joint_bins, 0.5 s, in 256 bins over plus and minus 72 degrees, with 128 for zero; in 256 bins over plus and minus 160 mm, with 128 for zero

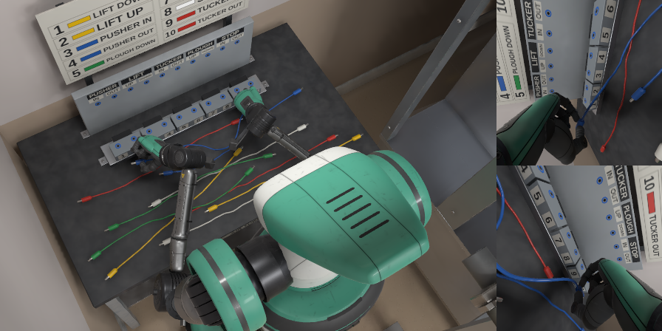R joints 13 12 -26 108 -20 -79 8, 503 -177 68, 13 -47 -87, 98 18 6, 1, tips 18 37 106, 18 61 107, 6 45 63, -10 42 56, -22 42 51. L joints 16 14 -30 113 -26 -92 -5, 482 203 117, 11 69 -71, -97 22 7, 0, tips 18 -37 107, 18 -60 107, 6 -44 63, -10 -43 56, -22 -42 51. Torso joints 359. Base. Camera -141 326 1492, 31 -26 -91, -51 -86 7

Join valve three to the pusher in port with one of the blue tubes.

143 128 122 124 161 124 148 0 128 128 128 128 128 128 128 128 128 128 128 128 128 128 128 139 134 135 140 161 123 92 0 128 128 128 128 128 128 128 128 128 128 128 128 128 128 128 128 128 128 128
